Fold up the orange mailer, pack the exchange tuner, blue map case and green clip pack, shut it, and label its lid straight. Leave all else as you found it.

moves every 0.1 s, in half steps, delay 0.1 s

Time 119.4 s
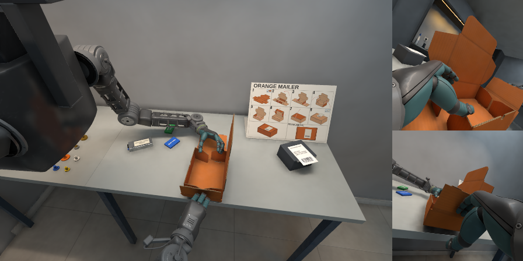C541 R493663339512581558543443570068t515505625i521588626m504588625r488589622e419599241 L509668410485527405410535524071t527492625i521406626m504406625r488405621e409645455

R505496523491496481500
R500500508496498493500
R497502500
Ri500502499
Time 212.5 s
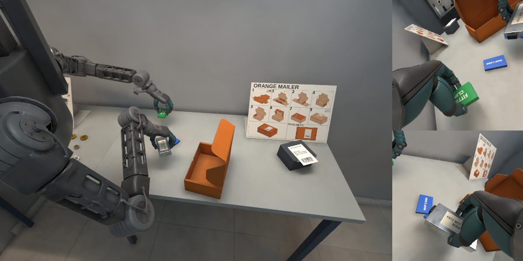C541 R458661414499600500594501535051t514514625i521580625m504579625r487578621e449637318 L447665482500600500403500524038t514485625i521432626m504432625r488432622e337603505

R601494461500530497500e519486477
R601494461500530500500e518486478
R601494461500530500500e518486484
R602494460500530500500e518486487
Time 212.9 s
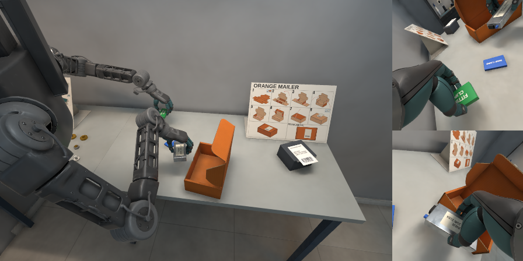C541 R481660404499600500599501510051t514514625i521580625m504579625r487578621e454633312 L447665482500600500403500524038t514486625i521432626m504432625r488432622e337603505

R593494463499528499500e517488492 Lt502471493m501510496
R559494478499518499500
R521498494
R500500500501500499500
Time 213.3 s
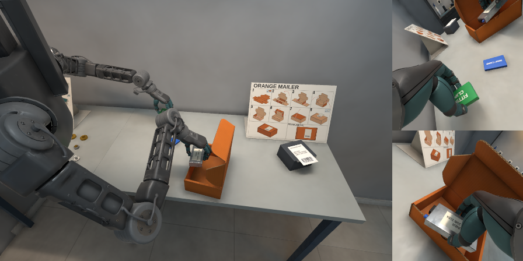C541 R497659398500600499600500494051t514514625i521580625m504579625r487578621e456631312 L447665482500600500403500524038t515485624i521432626m504432625r488433622e337603505

hold
R500498500
hold
hold
